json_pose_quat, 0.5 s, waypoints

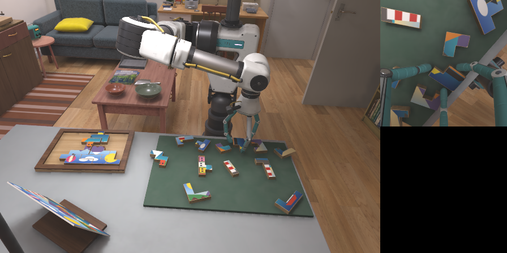R 364 93 26, 0 0 -100, -97 -25 0, 58, tips 0 -35 199, 31 18 199, -30 18 199. Base. Camera 1127 24 615, -81 -13 -58, -18 98 4
{"arm": {"position": [0.364, 0.093, 0.026], "rotation": [0.001, 0.789, -0.614, -0.002], "gripper": 0.058, "thumb": [0.000, -0.035, 0.199], "index": [0.031, 0.018, 0.199], "middle": [-0.030, 0.018, 0.199]}, "base": [0.000, 0.000, 0.000]}

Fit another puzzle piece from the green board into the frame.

{"arm": {"position": [0.364, 0.093, 0.025], "gripper": 0.047, "thumb": [0.000, -0.030, 0.199], "index": [0.026, 0.015, 0.199], "middle": [-0.026, 0.015, 0.199]}}
